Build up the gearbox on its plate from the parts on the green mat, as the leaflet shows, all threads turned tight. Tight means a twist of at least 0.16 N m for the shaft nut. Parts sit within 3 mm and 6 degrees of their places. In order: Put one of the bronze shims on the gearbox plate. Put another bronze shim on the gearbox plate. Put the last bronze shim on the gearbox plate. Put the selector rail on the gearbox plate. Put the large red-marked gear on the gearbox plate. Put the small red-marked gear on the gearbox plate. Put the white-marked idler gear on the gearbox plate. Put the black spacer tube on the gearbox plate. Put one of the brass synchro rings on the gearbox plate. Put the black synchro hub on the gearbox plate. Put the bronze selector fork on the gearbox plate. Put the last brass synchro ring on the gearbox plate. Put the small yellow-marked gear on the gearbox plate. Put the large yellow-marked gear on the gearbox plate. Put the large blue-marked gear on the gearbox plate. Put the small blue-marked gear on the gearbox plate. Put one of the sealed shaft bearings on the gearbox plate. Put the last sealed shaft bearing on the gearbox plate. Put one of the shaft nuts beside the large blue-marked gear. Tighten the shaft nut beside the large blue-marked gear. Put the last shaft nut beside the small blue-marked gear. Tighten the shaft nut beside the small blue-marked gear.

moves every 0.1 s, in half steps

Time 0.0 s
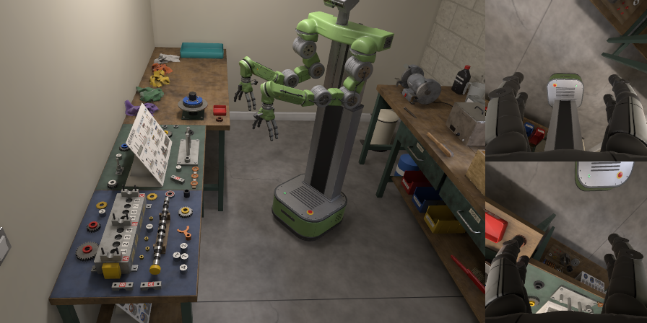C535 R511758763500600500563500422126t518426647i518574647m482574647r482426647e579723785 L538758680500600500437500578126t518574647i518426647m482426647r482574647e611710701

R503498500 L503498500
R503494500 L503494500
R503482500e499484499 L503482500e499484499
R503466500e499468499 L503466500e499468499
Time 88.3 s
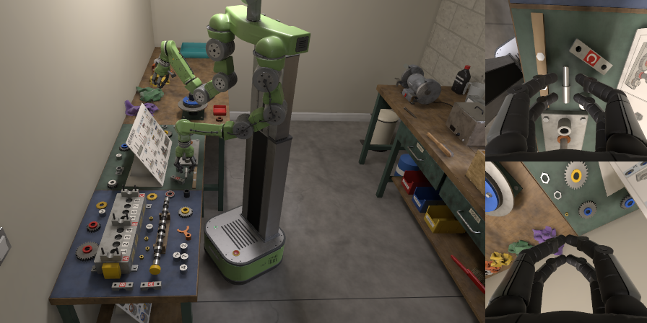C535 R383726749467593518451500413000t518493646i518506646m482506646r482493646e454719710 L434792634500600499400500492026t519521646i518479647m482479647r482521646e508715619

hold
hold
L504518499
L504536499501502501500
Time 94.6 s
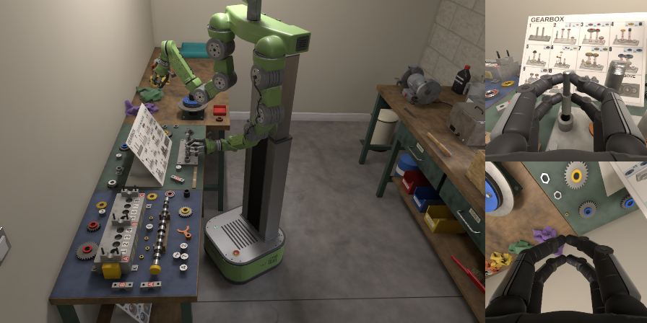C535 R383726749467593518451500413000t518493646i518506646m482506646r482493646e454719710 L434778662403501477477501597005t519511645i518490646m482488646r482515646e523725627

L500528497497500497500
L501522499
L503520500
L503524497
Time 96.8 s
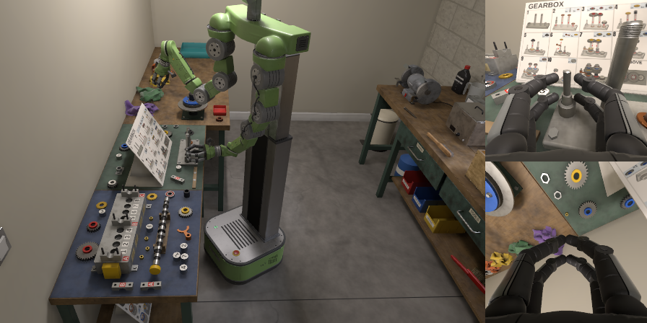C535 R383726749467593518451500413000t518493646i518506646m482506646r482493646e454719710 L434787662403502477477502597023t519519647i518481646m482480647r482521647e519726634

L501474499
L501458499
Ri500496498r500504498 L501448499
L501450499
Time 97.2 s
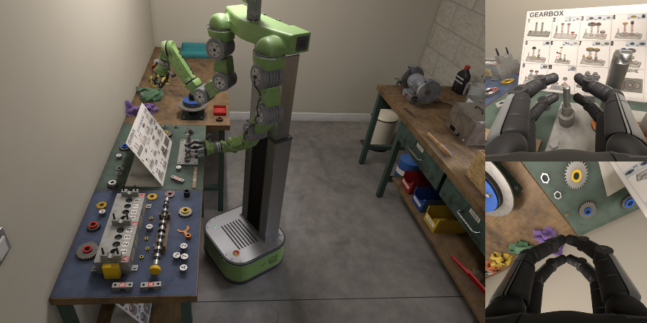C535 R383726749467593518451500413000t518494646i518507646m482506646r482493646e454719710 L433779662403502477477502597023t519519647i518480646m482480647r482520647e522725627

L501460499
L503476500
Ri500496499
hold
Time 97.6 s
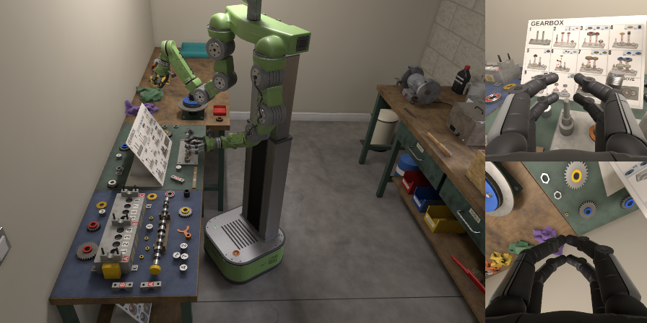C535 R383726749467593518451500413000t518494646i518507646m482506646r482494646e453719710 L434774662403502477477502597023t519519647i518480646m482480647r482520647e524724624

hold
Rt500501499i500497499m500497499r500503499 L519488494502488496500
Rt500488502i500511502m500511503r500489503 L539474489503476489500
Rt500463504i500536504m500538505r500462505 L553464481506464483500
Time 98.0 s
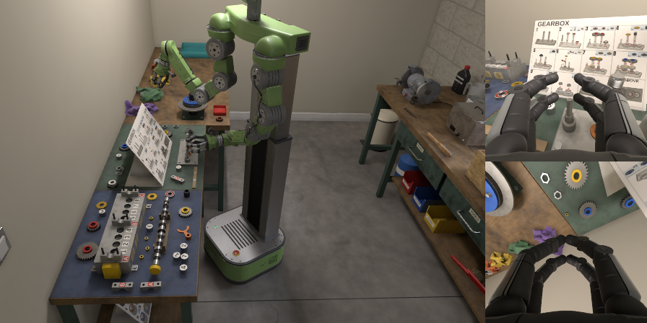C535 R383726749467593518451500413000t518491647i518507647m482508646r482492646e454719710 L437771661405506469470502595023t519519647i518480646m482480647r482520647e525722624

Rt500449500i500552501m500554501r500446501 L558460472509454481500
Rt500458498i500545498m500546498r500454498 L556460463512450478500
L552464456514448479500
Rm500510497r500490497 L545466448515446481500
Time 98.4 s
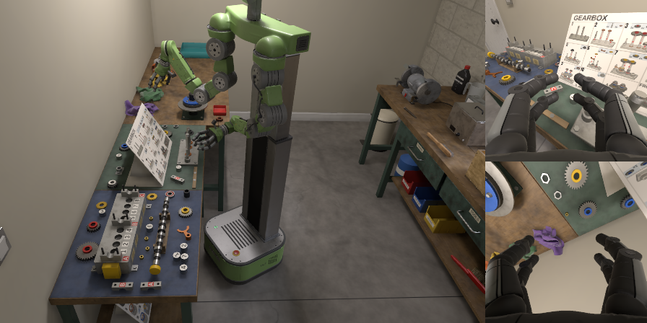C535 R383726749467593518451500413101t518441647i518558648m482559648r482441648e454719710 L449763652423523441440502580023t519519647i518480646m482480647r482520647e525717624

L538470441516446482500
Rm500500499 L529472433521448484500
Ri500500499r500501500 L523476428522448485500
Ri500499500 L519478420520446487500
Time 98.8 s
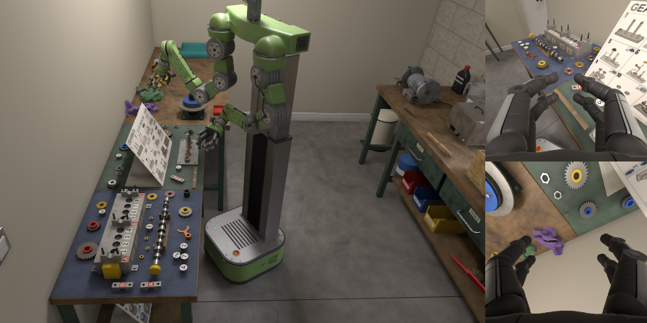C535 R383726749467593518451500413106t518439647i518561647m482561647r482438647e454719710 L456758638453541422415501553023t519519647i518480646m482480647r482520647e524712623

Rt500501500 L513480416520446490500
Rm500499500r500501500 L507484410523448493500
L503486405524450494500
L501488402524448497500
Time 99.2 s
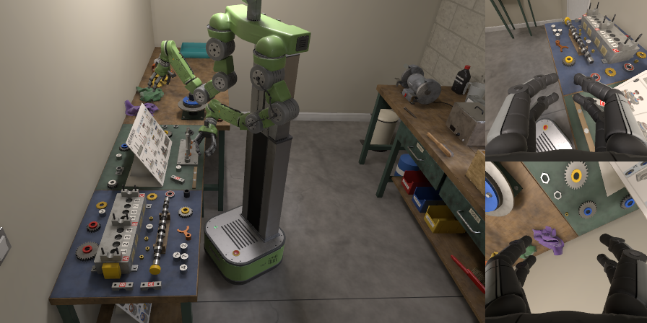C535 R383726749467593518451500413105t518439647i518560647m482561646r482439647e454719710 L458755619486557419402502518023t519519647i518480646m482480647r482520647e524707619

L501488400524448500500
L501490397524448503500
L501490397524450503500
L499490398524450505500
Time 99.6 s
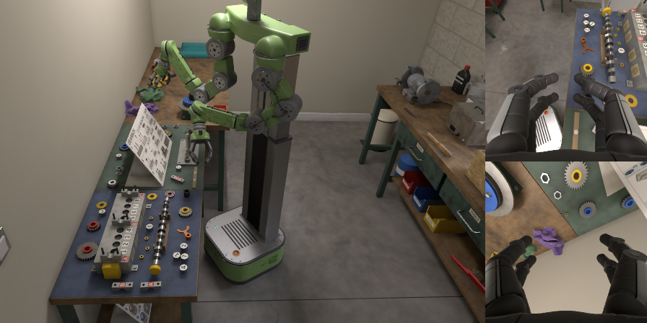C535 R383726749467593518451500413105t518439647i518560647m482561646r482439647e453719710 L459754598515572432402502480023t519519647i518480646m482480647r482520647e523706617

L502490398521448508500
L505490398521448511500
L506490400521448514500
L510490401519448515500
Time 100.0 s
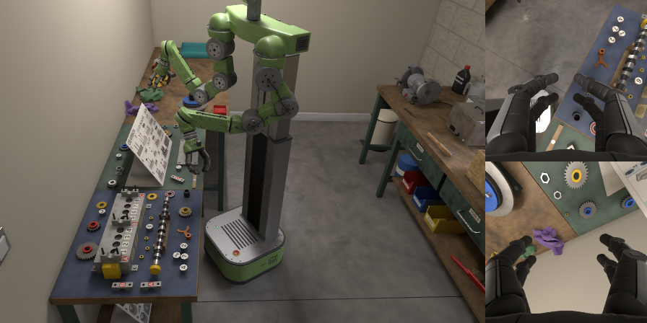C535 R383726749467593518451500413105t518439647i518560647m482561646r482439647e453719710 L459752577532583455417502445023t519519647i518480646m482480647r482520647e516705614

L515488403516448515500
L517488406513448518500
L520488412512448519500
L524486416510448520500
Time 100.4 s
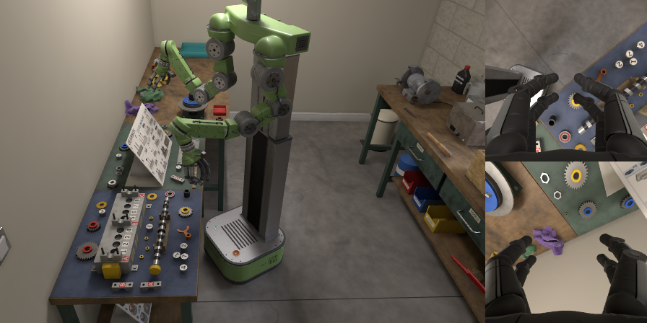C535 R383726749467593518451500413105t518439647i518560647m482561646r482439647e454719710 L462750558535591479444502417023t519519647i518480646m482480647r482520647e509704605

L529486419508448520500
L536486424506448522500
L540484428506448522500
L544482436503446521500
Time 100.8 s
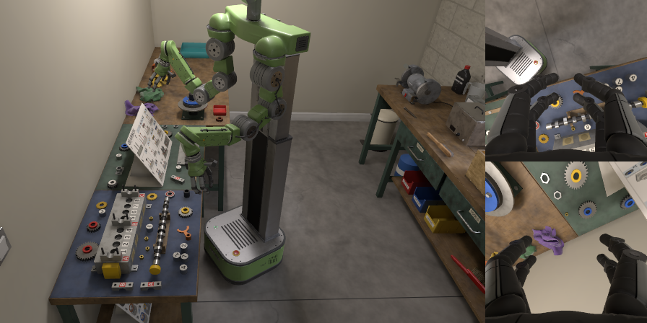C535 R383726749467593518451500413105t518439647i518560647m482561646r482439647e454719710 L468748542524597497480502402023t519519647i518480646m482480647r482520647e508703595

L548482440499446520500
L554480446498446521500
L559478449496446520500
L564478455493444520500
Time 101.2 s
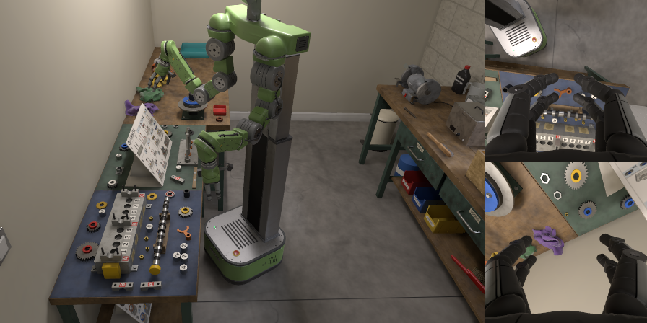C535 R383725749467593518451500413105t518439647i518560647m482561646r482439647e454719710 L479744530509600503521502402023t519519647i518480646m482480647r482520647e513704590

L567478458492444518500
L571476462491444517500
L574474465489444515500
L577474468487444515500
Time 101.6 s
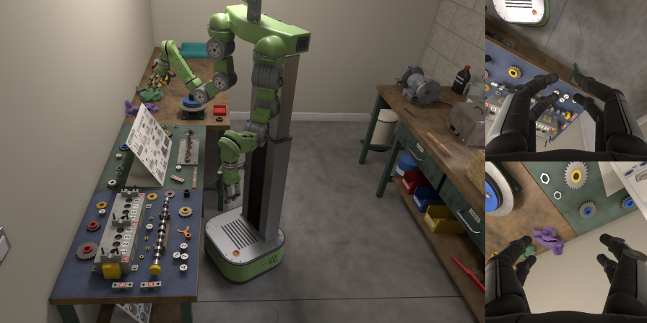C535 R383725749467593518451500413105t518439647i518560647m482561646r482439647e454719710 L493739521495600498559501420023t519519647i518480646m482480647r482520647e520707589

L578474473485444513500
L580472476485444511500
L585472477485444508500
L587472480483442508500
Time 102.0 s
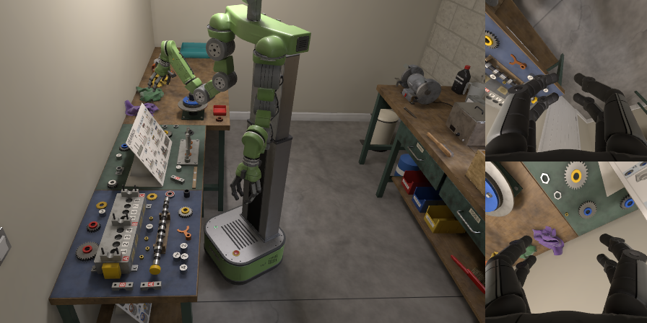C535 R383725749467593518451500413105t518439647i518560647m482561646r482439647e453719710 L510733514490598483587501451023t519519647i518480646m482480647r482520647e526712590

L589470484483442505500
L591470487484444503500
L590470489483446502500
L574476492486454499500
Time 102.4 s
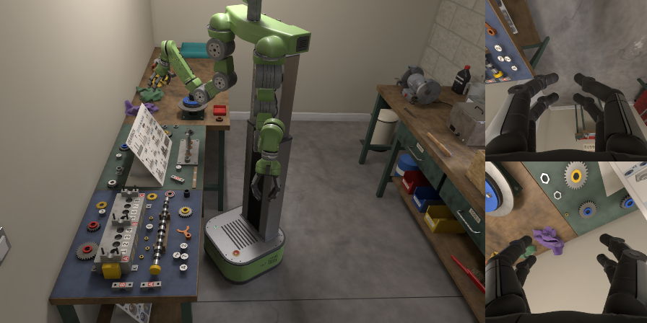C535 R383725749467593518451500413105t518439647i518560647m482561646r482439647e453719710 L530726511496594467600501492023t519519647i518480646m482480647r482520647e530717590

L558482496490466498500
L534490499494480500500
L511496501
hold
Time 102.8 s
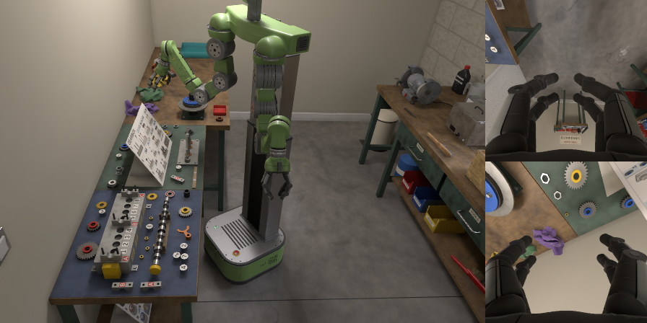C535 R383725749467593518451500413105t518439647i518560647m482561646r482439647e453719710 L538724510502593462600501508023t519519647i518480646m482480647r482520647e531718589

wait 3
R501500501
hold
R501500501
hold
hold
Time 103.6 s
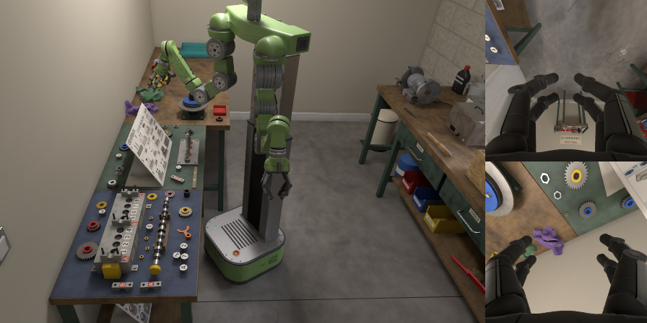C535 R383726749467593518451500413105t518439647i518560647m482561646r482439647e453719710 L537724510502593463600501508023t519519647i518480646m482480647r482520647e531718589

B502502502
B506509508
B512520516
L502504493 B518530524
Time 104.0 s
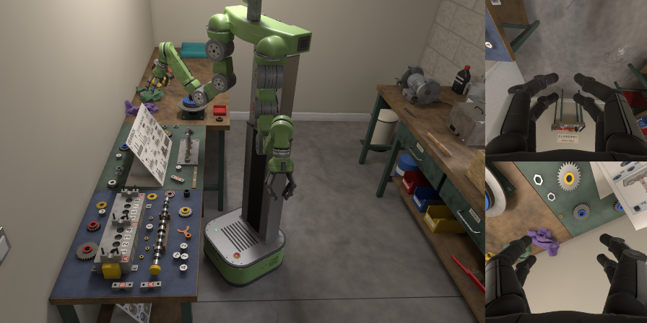C535 R380726740467593516454499411105t518439647i518560647m482561646r482439647e453719704 L542722506504592462599501511023t519519647i518480646m482480647r482520647e533718585

B524539531
B528546537
L501506489501500499500 B531552542
B533555545
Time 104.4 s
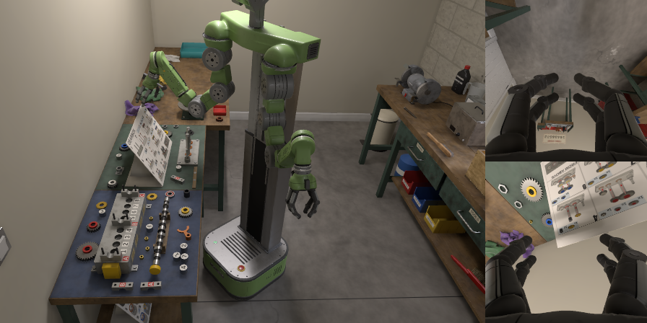C535 R374726697465593513465500406105t518439647i518560647m482561646r482439647e450719674 L563724483508593464597500523023t519519647i518480646m482480647r482520647e543718564

L501498504 B533556546
B532554544
B530551542
B528547538
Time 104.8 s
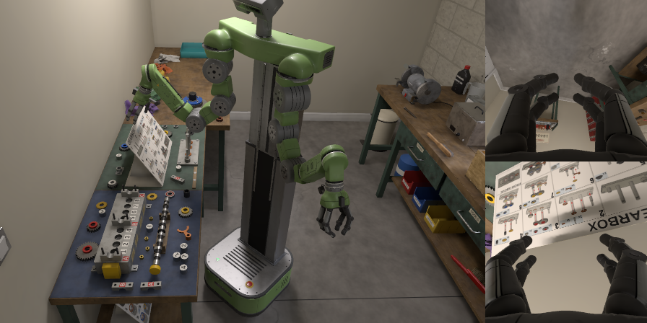C535 R374725651463593509477500403105t518440647i518560647m482561646r482439647e452719638 L588724464513593465594500535023t519519647i518480646m482480647r482520647e558718542

B524540533
B519532526
B514522519
B508512510
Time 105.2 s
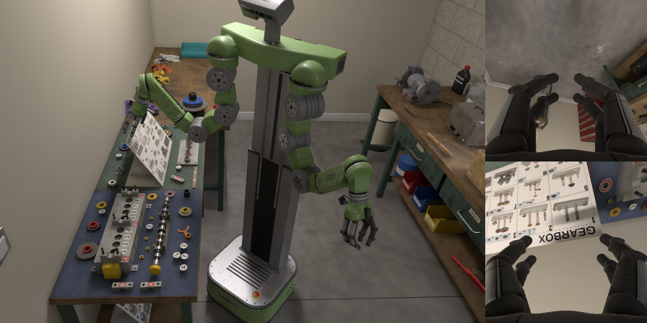C535 R376725625463593507484501401105t518440647i518560647m482561646r482439647e455719615 L604724454515593466591500542023t519519647i518480646m482480647r482520647e569718529

B504504505
B508502506
B518505513
B528510520
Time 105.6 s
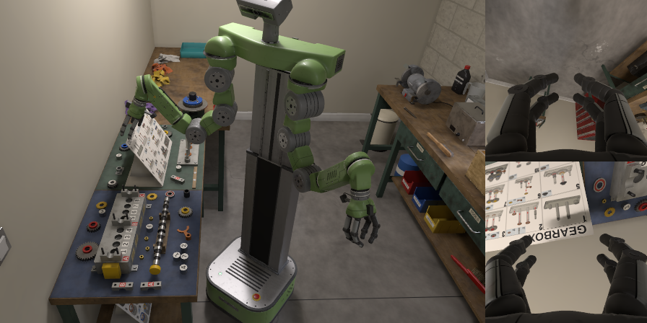C535 R373726619463593504487499401105t518440647i518560647m482561646r482439647e453719609 L605722455516592465590501544023t519519647i518480646m482480647r482520647e570718525

B536514526
B544518532
B550520537
B553522540
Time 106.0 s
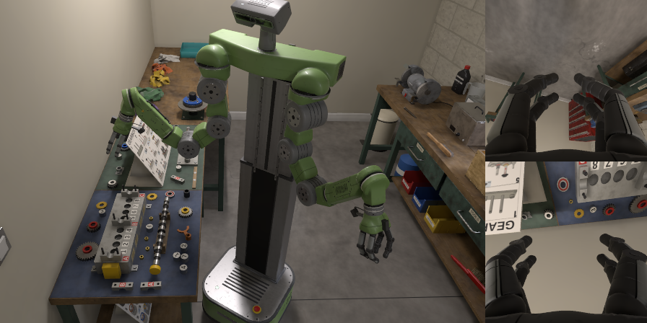C535 R367726580462593501497500400105t518440647i518560647m482561646r482439647e448719583 L614724439520593468585500553023t519519647i518480646m482480647r482520647e572718510

B555522541
B555522541
B554521541
B552521539
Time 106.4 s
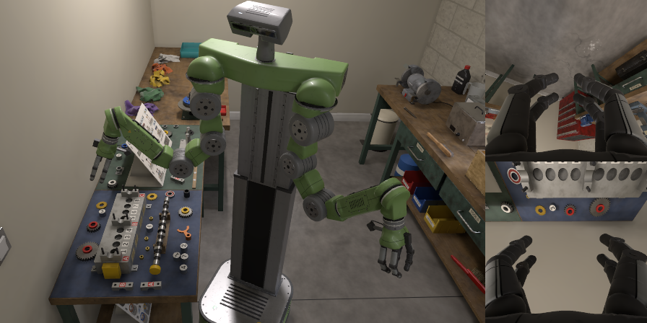C535 R364726535463593497509500400105t518440647i518560647m482561646r482439647e444719548 L627723426524593471577500563023t519519647i518480646m482480647r482520647e576718491

B548519536
B542517531
B535513526
B527510520
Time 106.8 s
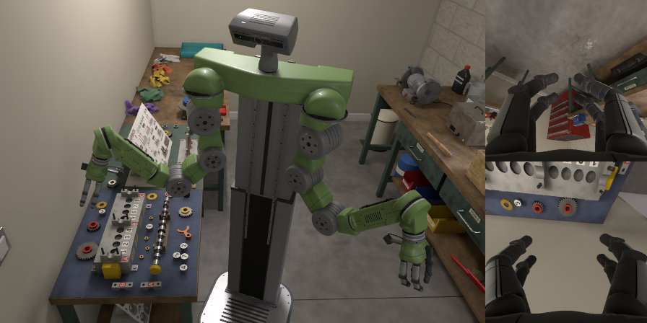C535 R366725501463593494518501402105t518440647i518560647m482561646r482439647e445719520 L637724416526593473571500570023t519519647i518480646m482480647r482520647e581718476

B517506514
B508503506
hold
hold
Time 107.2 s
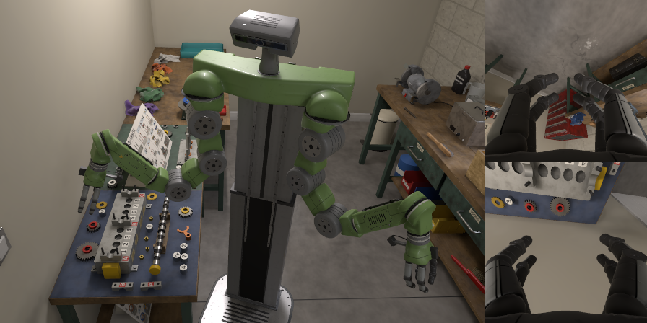C535 R366725497463593493520500402105t518440647i518560647m482561646r482439647e445719513 L639724416526593473570500571023t519519647i518480646m482480647r482520647e582718473

hold
hold
hold
hold
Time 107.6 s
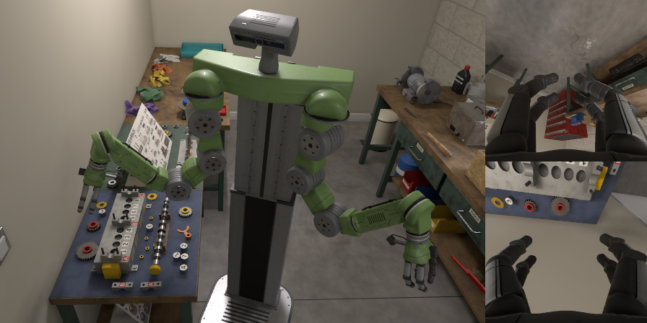C535 R366726496463593493520500402105t518440647i518560647m482561646r482439647e445719513 L639724416527593474570500571023t519519647i518480646m482480647r482520647e582718473

hold
hold
hold
R495518507500502497500
